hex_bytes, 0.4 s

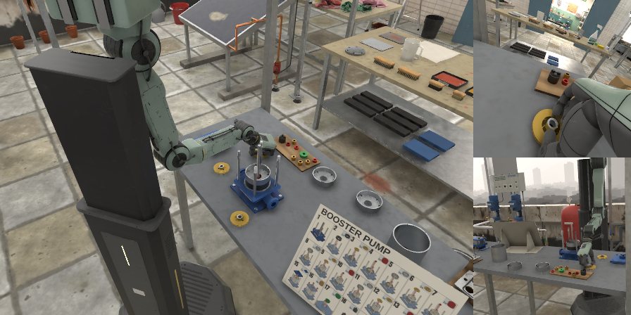R 117 1045 1250, -9 97 24, 94 -1 35, 18, tips 22 30 128, 23 82 130, 8 52 90, -13 49 80. Base. Camera 1049, 0 65 76, 100 0 0

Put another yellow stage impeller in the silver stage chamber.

80B8047FE800800800E947FD8398018017BB7FA800800800800800800800800800
